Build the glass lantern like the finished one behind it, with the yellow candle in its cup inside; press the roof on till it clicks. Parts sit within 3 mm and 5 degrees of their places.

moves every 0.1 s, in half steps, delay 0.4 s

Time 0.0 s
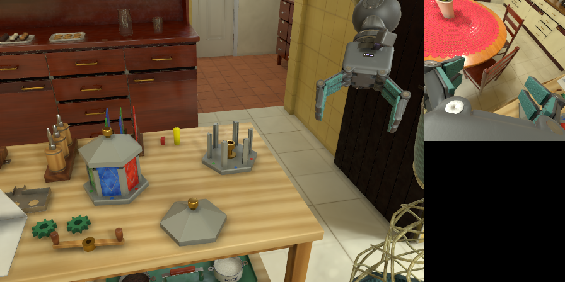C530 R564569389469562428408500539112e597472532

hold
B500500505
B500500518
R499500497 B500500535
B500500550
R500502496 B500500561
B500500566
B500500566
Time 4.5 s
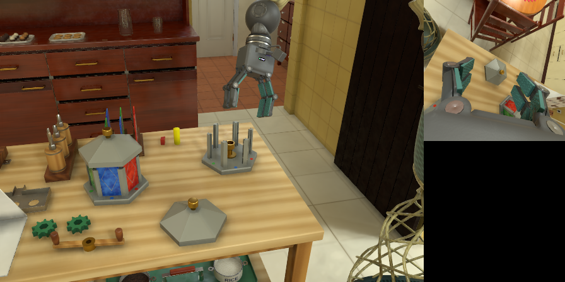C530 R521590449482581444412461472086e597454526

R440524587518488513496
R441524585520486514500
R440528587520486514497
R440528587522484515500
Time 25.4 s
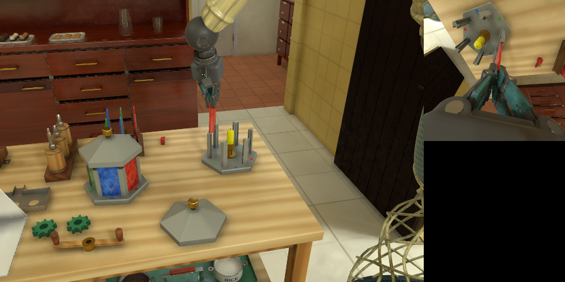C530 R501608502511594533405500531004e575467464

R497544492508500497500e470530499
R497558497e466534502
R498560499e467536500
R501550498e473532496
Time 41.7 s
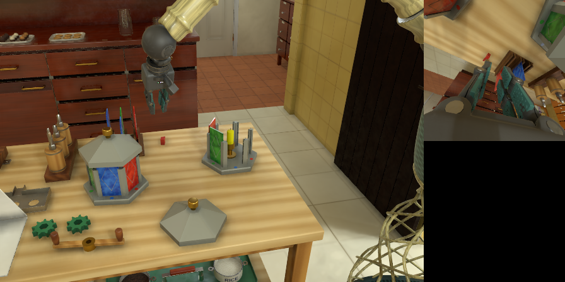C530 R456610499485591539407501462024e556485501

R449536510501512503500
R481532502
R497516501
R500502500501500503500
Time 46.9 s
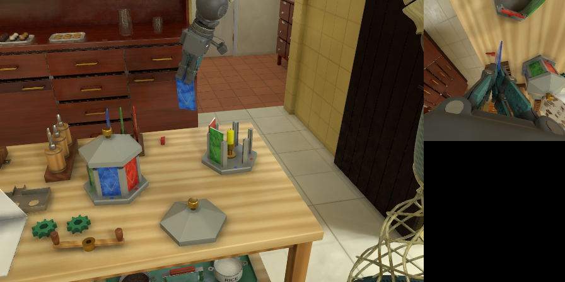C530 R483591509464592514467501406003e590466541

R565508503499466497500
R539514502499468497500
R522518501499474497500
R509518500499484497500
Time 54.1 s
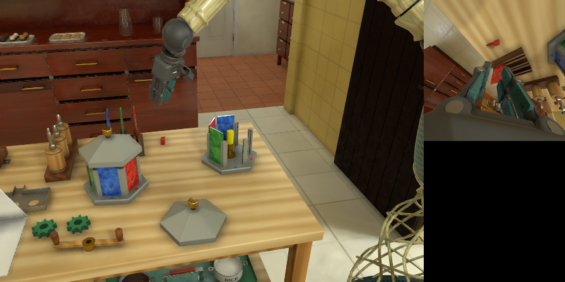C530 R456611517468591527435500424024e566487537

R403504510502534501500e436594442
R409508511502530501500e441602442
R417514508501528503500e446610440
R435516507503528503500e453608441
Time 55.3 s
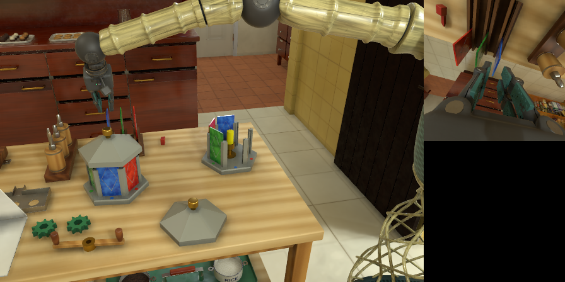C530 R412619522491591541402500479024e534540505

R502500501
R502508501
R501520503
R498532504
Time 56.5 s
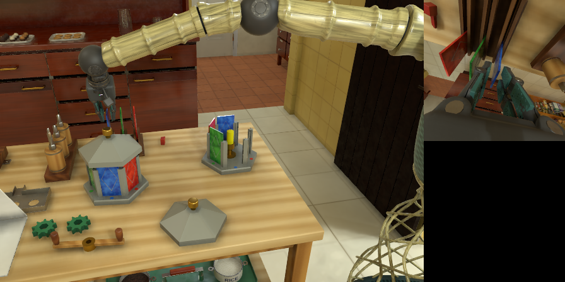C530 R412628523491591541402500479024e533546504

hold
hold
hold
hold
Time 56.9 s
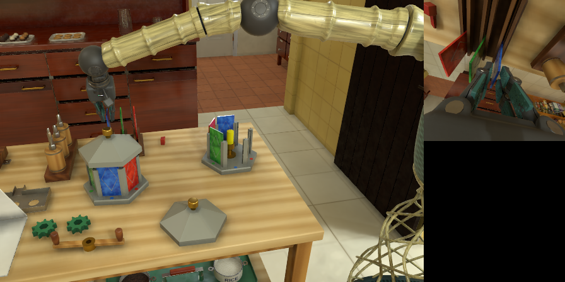C530 R412628523491591541402500479008e533546504

R501486498
R501468498
R502442501
R503426499
R500406500e509454504
R501398498e511454505
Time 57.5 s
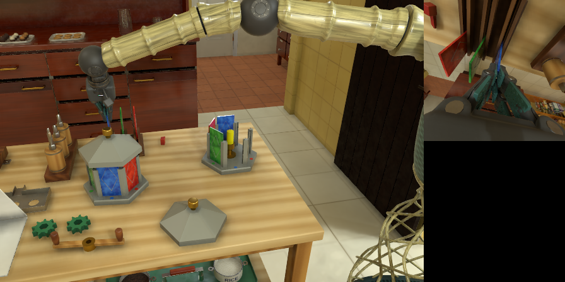C530 R412628523491591541402500479004e533545504

R505408498500490500500
R516430494501480498500
R539454487499474497500
R558472479499472497500
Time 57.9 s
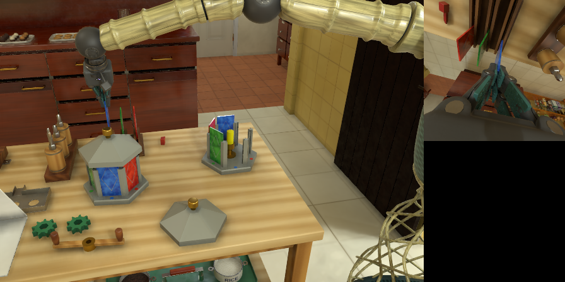C530 R412613523491591541402500479004e535536505

R574480473499470497500e558392555
R589486464497468497500e564398558
R596490463497468497500e567406555
R596492463497466497500e566418548
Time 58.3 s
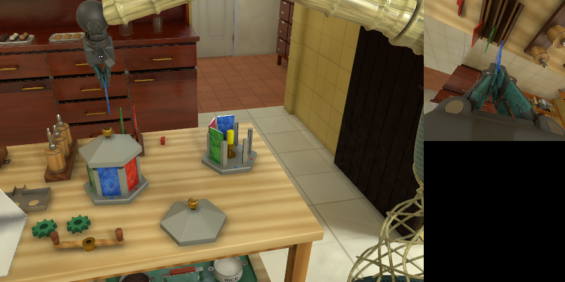C530 R415597521486591540406500467004e540519510

R595492462497464497500e563432549
R593494461497462497500
R592492463498464495500
R594492464498464495500e559456545
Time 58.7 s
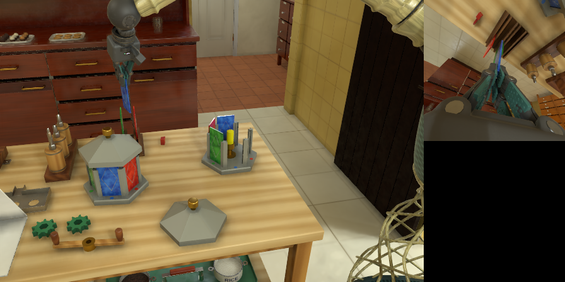C530 R434594514477591536416501445004e554496522

R592494463497462497500e559464549
R594494464497462497500e559468549
R594492464499464497500e556472546
R593492461500464496500e554478545
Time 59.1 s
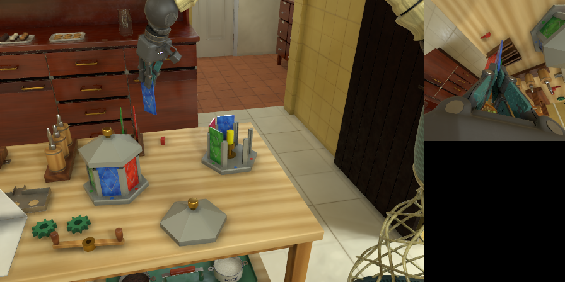C530 R454593506470591527435501424004e568481531

R591494461498462495500e553484547
R590494462497462497500e553488547
R592492463499464497500e552490546
R595492462499466497500e549492542
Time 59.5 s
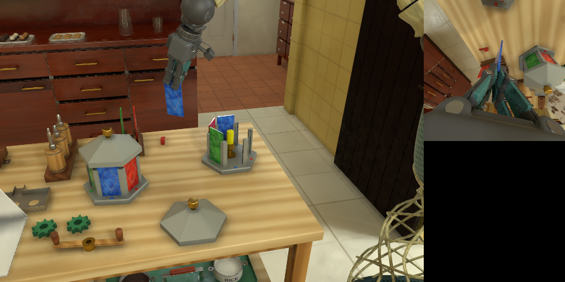C530 R472591499465592518455501410004e581473540

R593498461499466497500e545496541
R590504462499466497500e539502540
R573510470498466495500
R546516482498470495500
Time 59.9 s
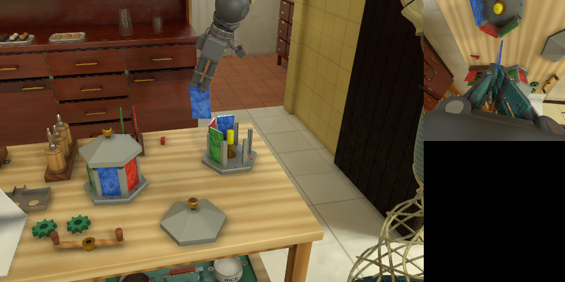C530 R495590490462592507485501401004e593470550

R519522491499478497500
R504524495
R499516497500496500500
hold
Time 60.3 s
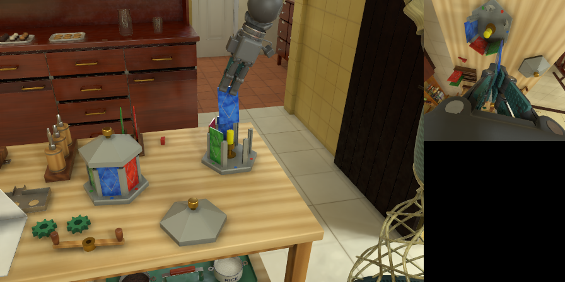C530 R515590482463593497511501401004e601469558

R500500500
hold
hold
hold
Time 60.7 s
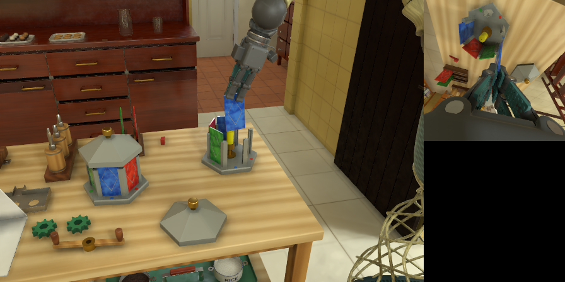C530 R517594481465593492521500402004e600472560

hold
R498504499500500496500
R494512499502500492500
R491526500502500492500
R494534499502500492500e470516493
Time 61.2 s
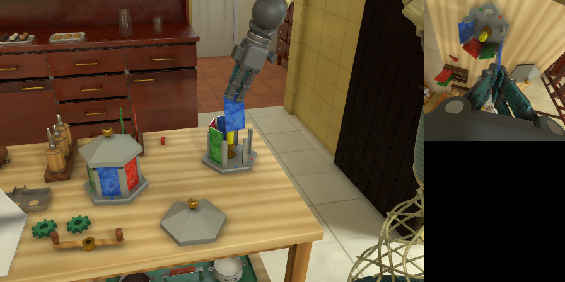C530 R517595481465593492521500402004e600472560

R498530499e476514495
R500522500e483508494
R500516500e489504495
R501512498e494504495
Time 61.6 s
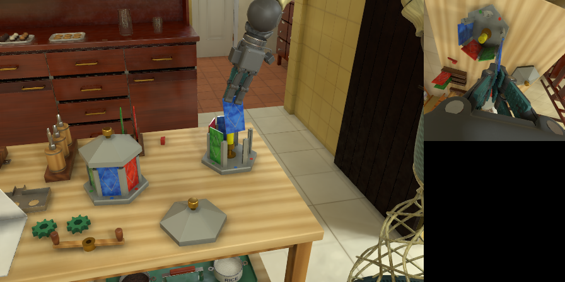C530 R516597481469595493521500402004e597474559

R498510499e494504495
R496508498e491504496
R496506498e491504496
R498508499501500503500e495502496
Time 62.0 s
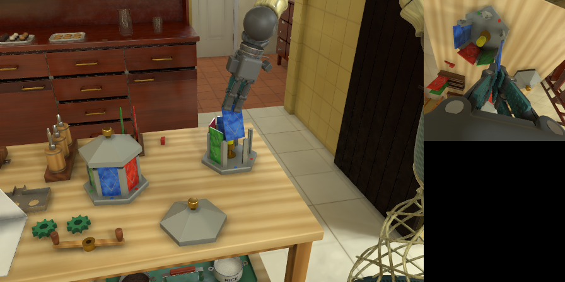C530 R516603481471595493521500402004e593476558

R505510503499500511500e504494495
R512508503497500516500e513486495
R508504502497500512500e511488496
R503502499
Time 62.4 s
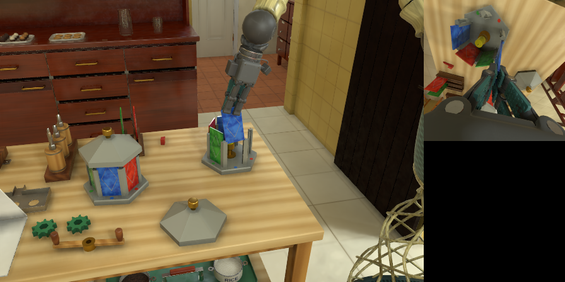C530 R515605481472596494521500402004e591476557

hold
hold
R504504502499500506500
R508512502498500508500
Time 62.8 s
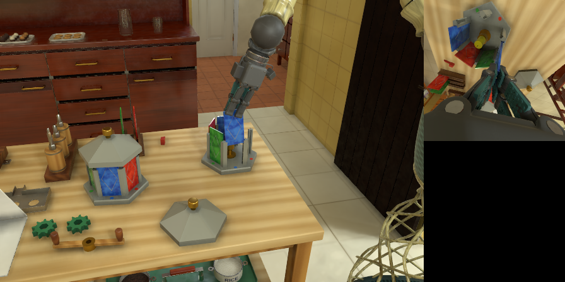C530 R517607481464593492521500402004e593475557

R508528502498500510500
R508544502498500508500
R506556501
R502560501
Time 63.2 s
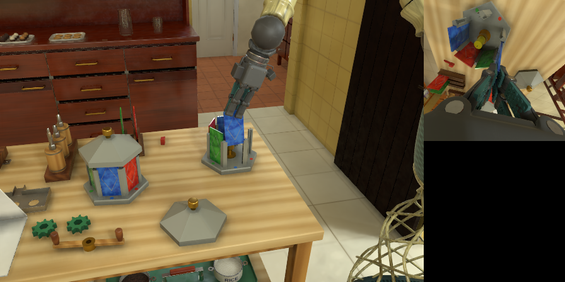C530 R517608481463593492521500402004e593475557

R500550500
R501536498
R501524498
R500518500
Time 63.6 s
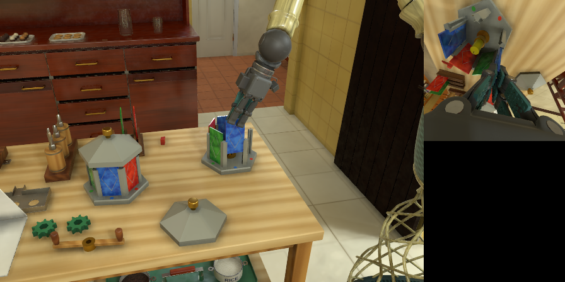C530 R519614482458590491521500402004e589480559

R500510500
hold
hold
R500502500500500500518
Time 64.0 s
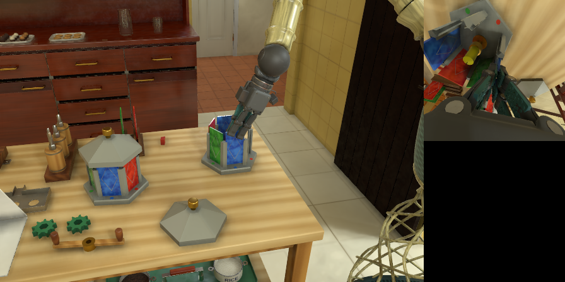C530 R519625482458590491521500402004e583487560

hold
hold
R501500498
hold
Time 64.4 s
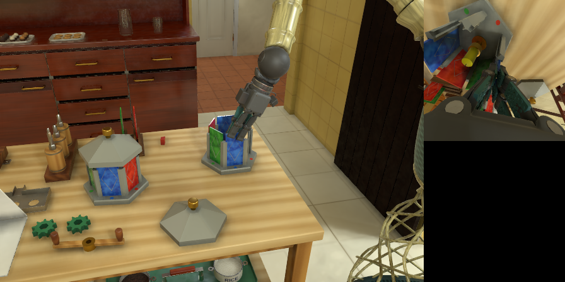C530 R519626482458590491521500402004e582488560

hold
hold
R500486500
R500470500
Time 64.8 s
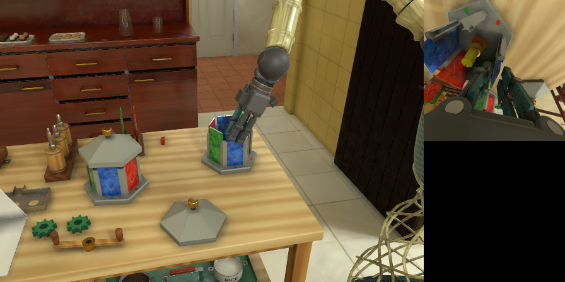C530 R519626482458590491521499402024e582488561

R497452501500508500500
R492440503501518498500
R476442509501528498500
R459454516500534500500
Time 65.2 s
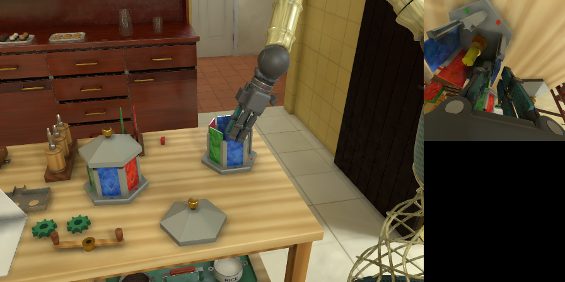C530 R519624482458590491521499402024e583487561

R436470528500536500500
R421484536500536500500e480500477
R412494539502538501500e468512479
R411500540502538501500
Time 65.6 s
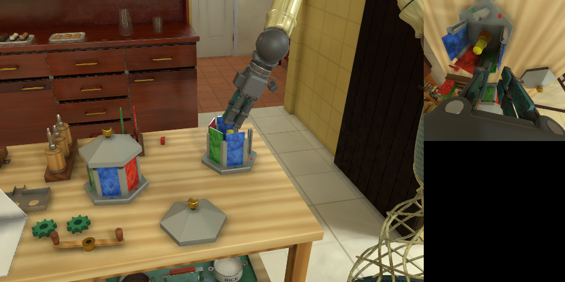C530 R516613483457590497506499400024e588478557

R409502539502536501500
R409502539501536503500e456520471
R412504539501536503500e455526473
R411504540499536502500e454528470
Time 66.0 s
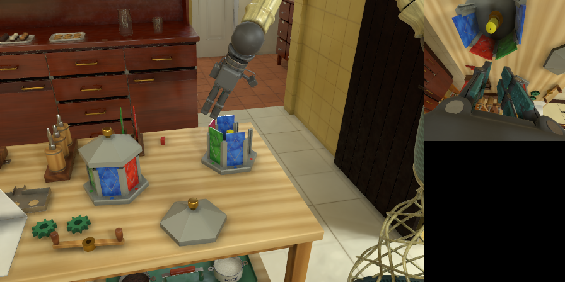C530 R501610490458591507481499402024e585478552

R411504540500536500500e453532467
R410502538502538501500e452536467
R410502538501538503500e450540466
R412502539501536503500e450542466
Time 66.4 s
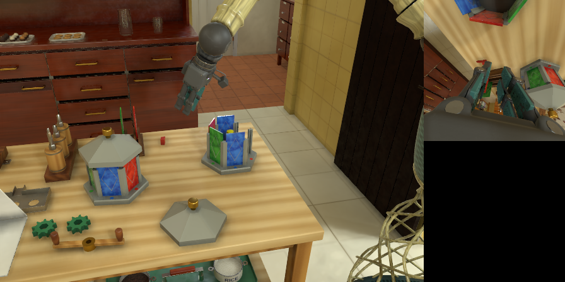C530 R479611500463591520452500412024e575482546

R411504540502536501500e449548463
R412504539502536501500e448554460
R410504538501534503500e447562462
R410504538501534503500e447568458
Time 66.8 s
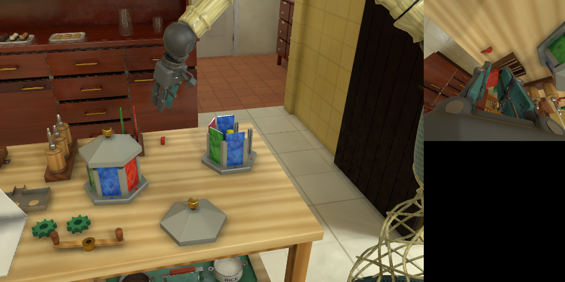C530 R459611509470591529430500429024e565490539

R409508539501534503500e444580454
R414514538502532501500e444590450
R436520528504532502500e454582452
R462522515503528503500
